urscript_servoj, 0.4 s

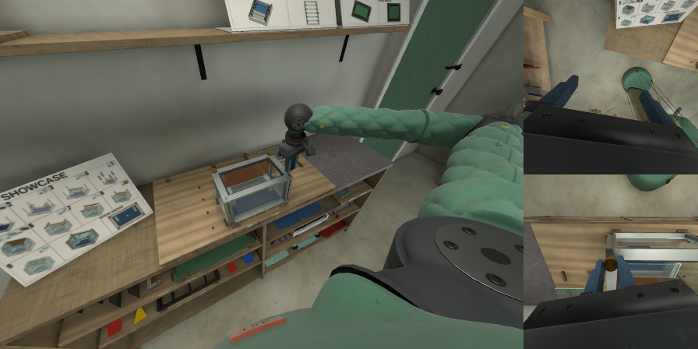R joints 74 78 -77 133 -95 90 -139, 543 -374 1078, 1 0 -100, -24 97 -1, 23. L joints 23 112 -1 113 119 -102 21, 496 602 1433, 0 0 -100, 0 -100 0, 110. Torso joints 771. Base. Head -27 43. Camera 131 -36 1535, 65 -33 -69, -45 -89 0
servoj([1.2950, 1.3533, -1.3448, 2.3197, -1.6551, 1.5736, -2.4198]) # right
rq_move(201) # right
servoj([0.4023, 1.9634, -0.0250, 1.9674, 2.0688, -1.7754, 0.3637]) # left
rq_move(0) # left
set_torso([0.771])
set_base([0.000, 0.000, 0.0000])
set_head([-0.4695, 0.7561])

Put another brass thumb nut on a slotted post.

servoj([1.2731, 1.3468, -1.3544, 2.3187, -1.6724, 1.5566, -2.4402]) # right
rq_move(254) # right
servoj([0.4051, 1.9628, -0.0266, 1.9682, 2.0687, -1.7756, 0.3640]) # left
set_head([-0.4672, 0.7554])
